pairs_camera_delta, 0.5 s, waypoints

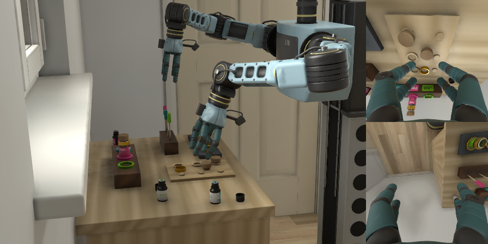R -49 -168 1837, -14 96 25, 7 26 -96, 112, tips 19 -66 131, 19 66 131, -19 66 131, -19 -66 131. L 49 77 1433, -34 92 19, 15 26 -95, 43, tips 18 30 131, 19 -29 131, -19 -29 131, -19 29 131. Base. Camera 522, -3 -96 -26

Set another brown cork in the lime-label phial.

R: position x=+0 y=+0 z=+0 | L: position x=+1 y=+24 z=+8 grip=-1 thumb thumb_x=+0 thumb_y=+0 thumb_z=+0 index index_x=+0 index_y=+0 index_z=+0 middle middle_x=+0 middle_y=+0 middle_z=+0 ring ring_x=+0 ring_y=+0 ring_z=+0 | base forward=+0 left=+0 turn_left=+0.0
